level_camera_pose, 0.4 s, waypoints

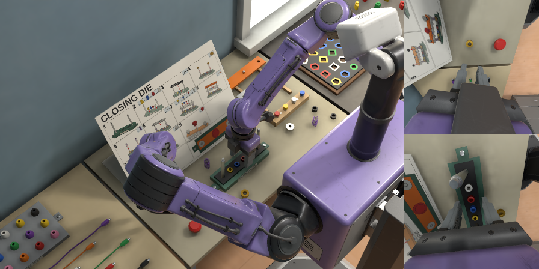R 82 1447 953, 0 100 0, 69 0 -73, 48. L -138 1370 788, -2 100 -2, 49 0 -87, 25. Base. Camera 1496, -2 81 58, 100 2 0
R521862488500600500569500427048 L465843447498600498549500413025 B500500500

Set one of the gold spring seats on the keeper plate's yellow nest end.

R541847508500600500569500427048 L468851451494596474596499472044
